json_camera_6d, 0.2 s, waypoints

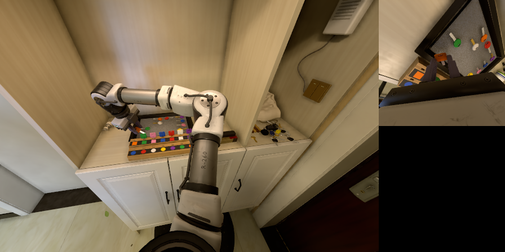R -254 15 617, 16 56 81, 34 -80 49, 26. Base. Head -12 38. Camera 457, 0 -79 -61
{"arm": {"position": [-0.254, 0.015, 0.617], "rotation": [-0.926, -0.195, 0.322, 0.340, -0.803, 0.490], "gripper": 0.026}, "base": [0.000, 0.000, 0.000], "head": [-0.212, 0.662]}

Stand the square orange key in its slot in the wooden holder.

{"arm": {"position": [-0.254, 0.015, 0.604], "rotation": [-0.882, -0.364, 0.298, 0.464, -0.780, 0.420], "gripper": 0.000}, "base": [0.000, 0.000, 0.000], "head": [-0.213, 0.662]}
